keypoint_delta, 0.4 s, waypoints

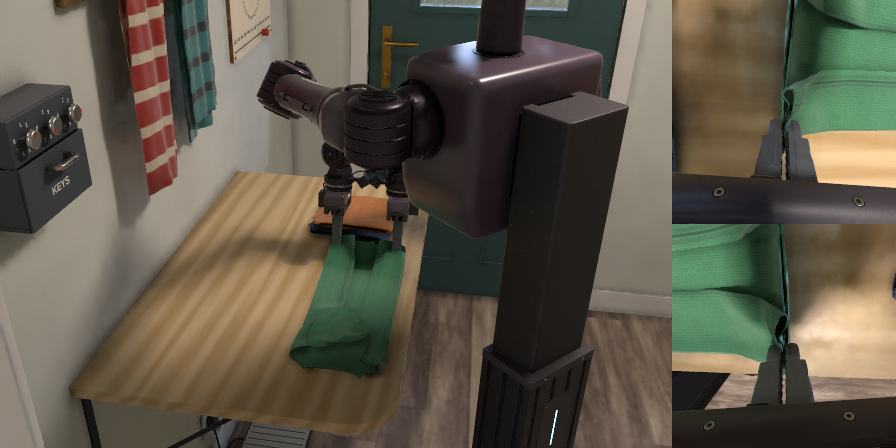R 140 804 1401, -3 98 -17, 17 18 97, 3. L 0 803 1429, -3 98 -17, -17 -18 -97, 3. Base. Camera 861, 0 47 88, 100 0 0

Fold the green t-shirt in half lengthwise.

R496463491502501506500499497 L497464490501500506500499497 B500500500
